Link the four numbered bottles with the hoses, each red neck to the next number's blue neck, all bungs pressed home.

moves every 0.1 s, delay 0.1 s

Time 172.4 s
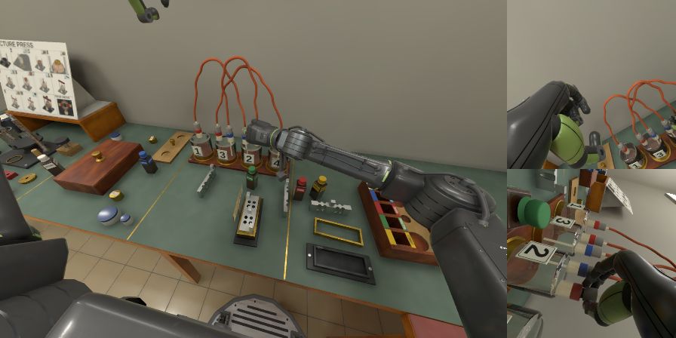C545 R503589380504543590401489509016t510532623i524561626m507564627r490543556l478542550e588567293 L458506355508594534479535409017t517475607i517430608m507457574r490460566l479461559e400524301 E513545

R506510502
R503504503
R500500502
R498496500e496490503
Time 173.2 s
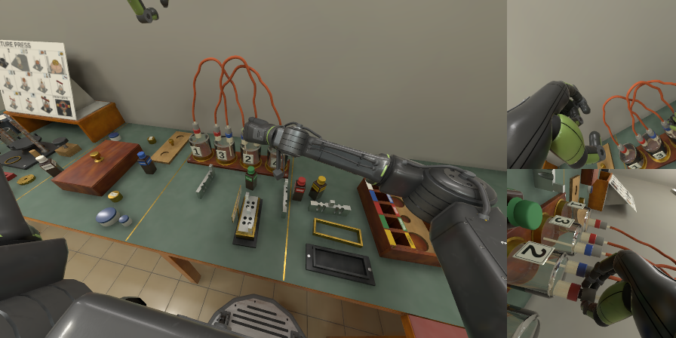C545 R501588380507545589401491512016t512530624i524559626m507562626r490543556l478542550e586563293 L458507354508594533479534408017t517475607i517430608m507457574r490460566l479461559e399524300 E513545

R500494499
R500491499t504525491m499487494
R500489499
R500489499
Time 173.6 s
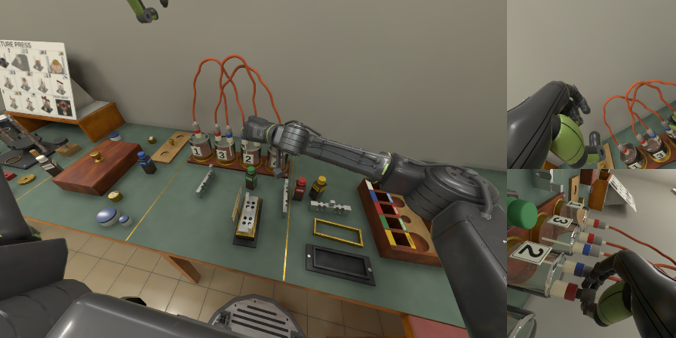C545 R501586380507545589401491512016t512530624i524559625m507562626r490543556l478542550e586562293 L458507354508594533479534408017t517475607i517430608m507457574r490460566l479461559e399524300 E513545

R501492499
R501493499
R501495499
hold
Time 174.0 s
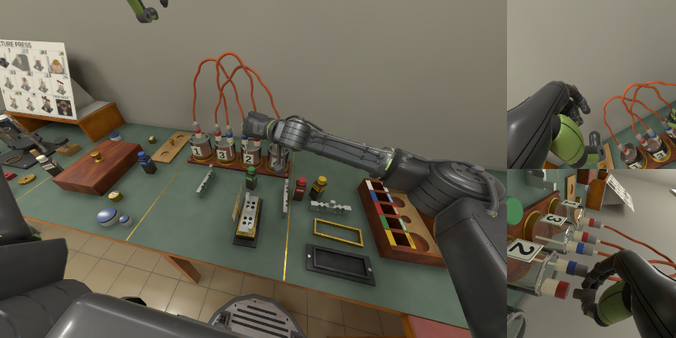C545 R501583380507545589401491512016t511530624i524559625m507562626r490543556l478542550e586560293 L458507354508594533479534409017t517475607i517430608m507457574r490460566l479461559e399524300 E513545

hold
R502501498498500502500
R502503498496500504500
R503503499496500505500
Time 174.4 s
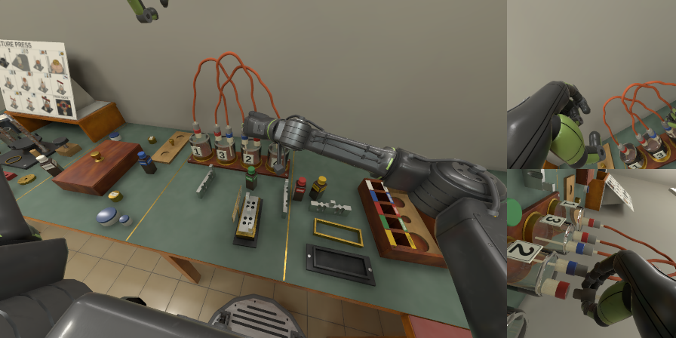C545 R502584380506547588401490512016t511530624i524559625m507562626r490543556l478542550e586560293 L458507354508594533479534409017t517475607i517430608m507457574r490460566l479461559e399524300 E513545

R502502499496500505500t505526490i498489496
R502502499
R501503499499500501500
R501505499
